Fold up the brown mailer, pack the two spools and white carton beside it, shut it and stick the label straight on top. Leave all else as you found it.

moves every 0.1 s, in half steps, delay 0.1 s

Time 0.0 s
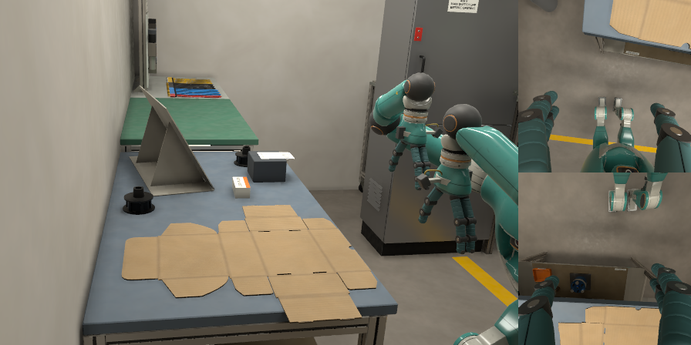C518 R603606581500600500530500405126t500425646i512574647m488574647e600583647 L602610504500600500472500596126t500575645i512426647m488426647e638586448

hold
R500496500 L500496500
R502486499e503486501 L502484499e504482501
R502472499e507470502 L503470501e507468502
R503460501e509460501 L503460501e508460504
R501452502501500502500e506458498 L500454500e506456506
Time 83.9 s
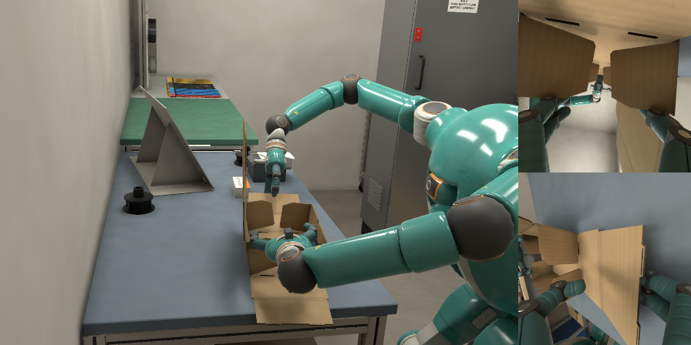C518 R516631587499574433492567574048t500467630i512532631m488531631e575564667 L516617507493515599401507492098t500558646i512442647m488443647e581574422

R504474472491500499500t500496505i500504506m500508507
R504468472489500499500t500496506i500505508m500507508
R501460470487500500500t500497505i500503506m500501504
R502454468485500499500t500495506i500502507m500501505
R502450466483498499500t500496505i500500506m500500504
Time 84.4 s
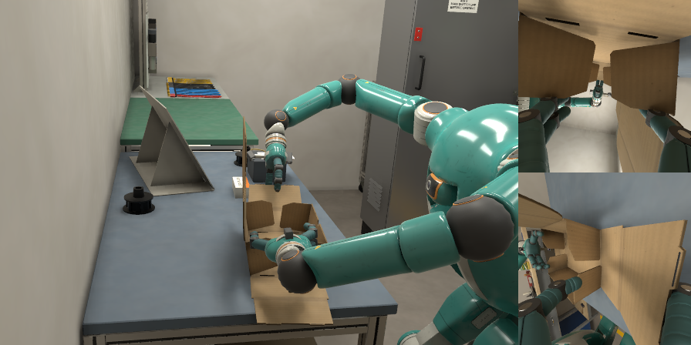C518 R516623579501568427492573568067t500460640i512545643m488544643e574563666 L516617507493515599401507492098t500558646i512442647m488443647e581574422

R502452466480498498500t500495504i500502505m500502505
R501456464479500498500t500496502e497500497
R502462461476500497500t500495501i500502501m500502502e495506497
R502466460472498496500e492514496
R503474463468496498500t500505500i500507498m500501499
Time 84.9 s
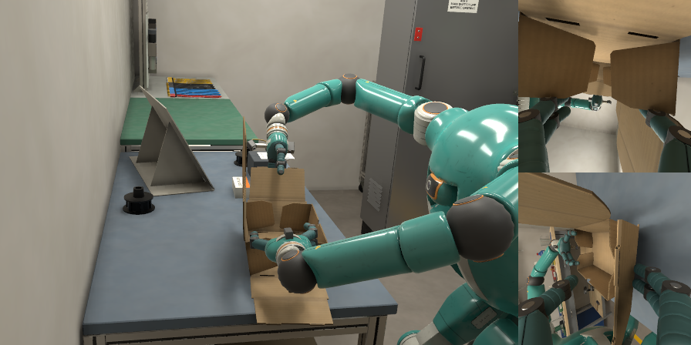C518 R517611571503556417492583555078t500453645i512549649m488548648e573563665 L516617507493515599401507492098t500558646i512442647m488443647e581574422

R502480468464498499500t500509500i500504498m500498499
R500488475463498497500t500509500
R499494477465498496500
R500502481470498497500t500504500i500499500m500495500
R500508485474500498500t500504499i500497500m500495500
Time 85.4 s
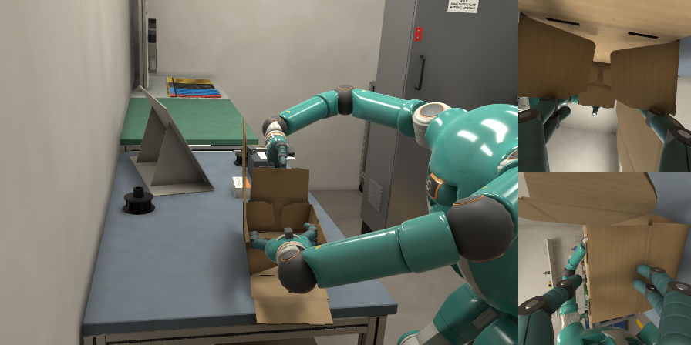C518 R518604561506524403493597524074t500460645i512554648m488549647e571573665 L516617507493515599401507492098t500558646i512442647m488443647e581574422

R499518498479500498500t500505498i500496500m500494500
R501532510484498501500t500505497i500495501m500495500
R502540518496498506500t500505495i500496500m500494499
R501540516512500511500t500505495i500496500m500494499
R501530510516502512500t500504496i500497499m500493499
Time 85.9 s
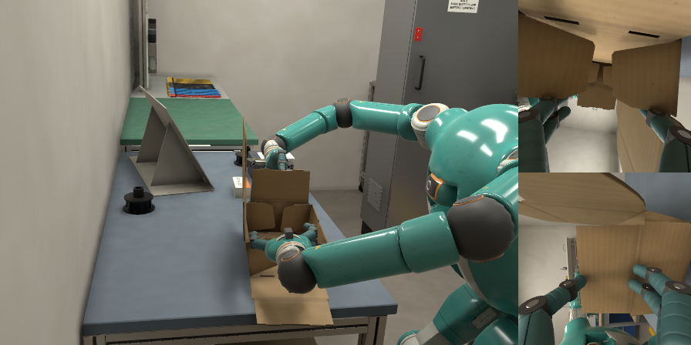C518 R518609563506509401492599509060t500467642i512546648m488542647e571583665 L516617507493515599401507492099t500559645i512441647m488443647e581574422

R501514504t500503498i500496499m500494499
R499504503504500501500t500502499m500495500
R498502501t500502500i500496500m500496500
Rt500502499i500497500m500496499
R501502491511500503500t500496502i500503500m500502500
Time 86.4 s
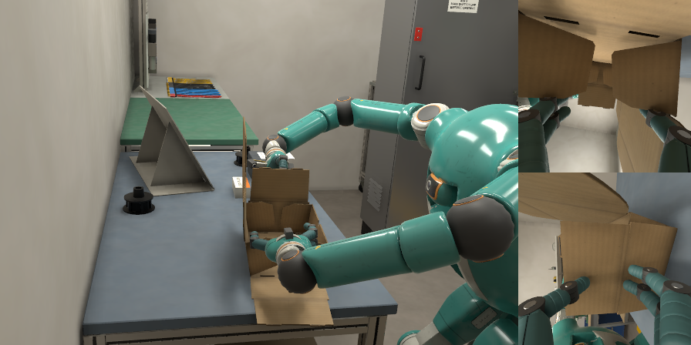C518 R518613564505517402487598517048t500472638i512541647m488534646e572581666 L516617507493515599401507492099t500559645i512442647m488443647e581574422

R503502478532504507500
R504500472545508509500t500494503i500503500m500504500e488426489
R505502471549508509500t500493502i500501499m500505499e483416480
R505504475550508511500t500489503i500500498m500507499
R503508478550510511500t500489503
